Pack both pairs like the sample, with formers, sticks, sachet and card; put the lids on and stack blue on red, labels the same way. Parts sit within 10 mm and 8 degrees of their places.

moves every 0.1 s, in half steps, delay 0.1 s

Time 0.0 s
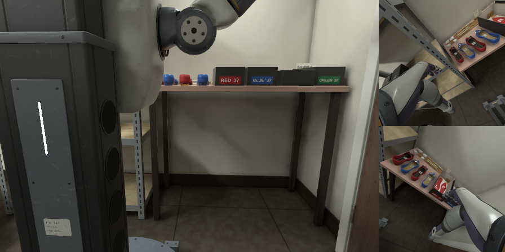C513 R534433475500600500505500600096t515488623i521606624m504606625r487607622l472604602e564416380 L423430490500600500495500400096t515512623i521394624m504394625r487393622l472396602e351417439

hold
Rm500498500
Ri498500500m500481499r500489501l500498501
Ri496500500m500456485r500458494l502476507
Ri495500500m502445462r502437467l506446496
Rm502459456r503449447l507439468
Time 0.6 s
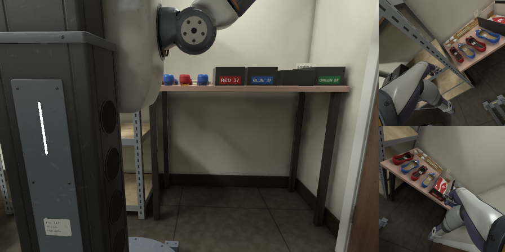C513 R534433475500600500505500600086t515488623i518605624m504573618r487578620l473589608e564416380 L423430490500600500495500400096t515512623i521394624m504394625r487393622l472396602e351417439

Ri498500500m502482469r502476456l505461455
Rr501496479l501489465
Rm500499493l500501483
Rt500501500i500499500r500501495
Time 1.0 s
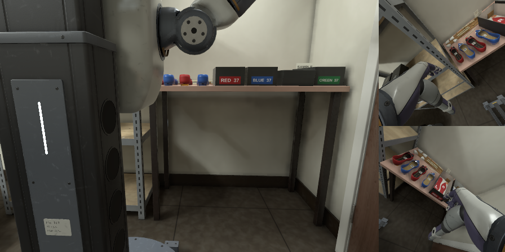C513 R534433475500600500505500600072t515488623i516605624m506544579r490539570l478539564e564416380 L423430490500600500495500400096t515512623i521394624m504394625r487393622l472396602e351417439

R515512496502502497500t500511501i500489501r500501496l501500497 L511508505500502490500
R538528488507506490500t500514501i500488501 L530522514497506473500
R567548479513508485500t500514499i499485495 L550540523494510457500
R588562472516510482500t500511493i500486488 L564552531491514444500
